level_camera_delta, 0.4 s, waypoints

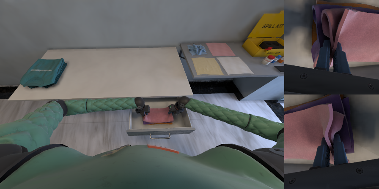R 251 859 369, -27 96 0, 96 27 0, 9. L 30 859 361, 27 96 -1, 96 -27 -4, 8. Base. Head 0 56. Camera 1580, 0 83 55, 100 0 0

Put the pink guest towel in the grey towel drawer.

R500511500500500500496 L500512499500500500497 E500500
